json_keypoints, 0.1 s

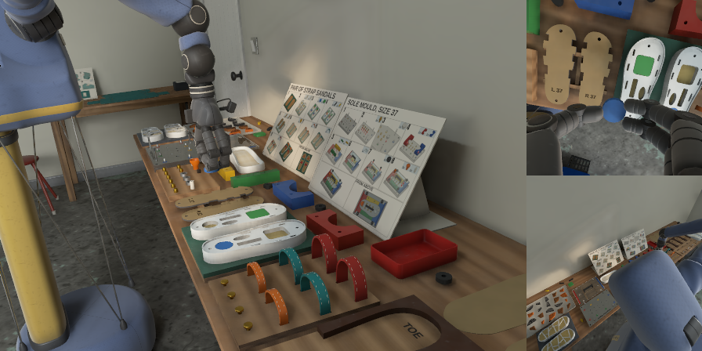R 356 -822 144, -1 -1 -100, -2 -100 1, 28, tips 0 -28 159, 15 23 160, -15 23 160. Base. Camera -34 -1858 474, 43 84 -32, 87 -48 -9
{"arm": {"points": [357.1, -821.6, 264.0, 356.4, -798.0, 143.9, 355.4, -846.4, 144.2], "thumb": [0.0, -27.7, 159.1], "index": [15.2, 23.3, 160.3], "middle": [-15.2, 23.2, 160.1]}, "base": [0.0, 0.0, 0.000]}

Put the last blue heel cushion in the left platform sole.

{"arm": {"points": [339.8, -843.4, 252.8, 340.3, -827.4, 132.7, 339.0, -860.9, 132.9], "thumb": [0.0, -18.0, 154.7], "index": [15.2, 15.7, 157.2], "middle": [-15.2, 15.5, 157.0]}}
